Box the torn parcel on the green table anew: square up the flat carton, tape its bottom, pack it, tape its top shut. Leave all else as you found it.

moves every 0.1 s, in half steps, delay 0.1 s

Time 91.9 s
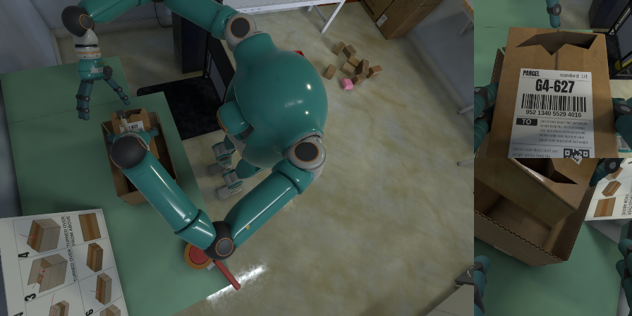C567 R425675345518577438442457431126t500425646i512574647m488574647e455639444 L450672322480582554594500535099t500559646i512444647m488443647e516650246

L489562491500498500500
L491584491
L495588496
L498596499e516546498
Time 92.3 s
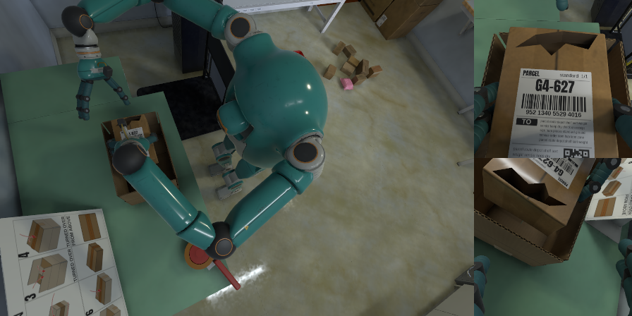C567 R425675345518577438442457431126t500425646i512574647m488574647e455639444 L449685321480582554593500536099t500559646i512444647m488443647e518659246

L500598500500498500500
L499598497
L501596498
L500586500
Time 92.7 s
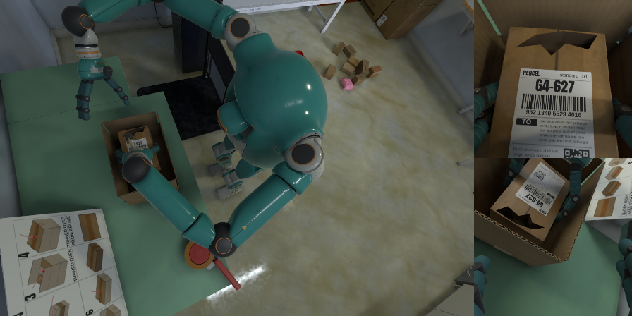C567 R425675345517577438442457431126t500425646i512574647m488574647e455639444 L448707321479582554593500536099t500559646i512444647m488443647e522670247

L500572500
L500556500
L502540501
L500520500
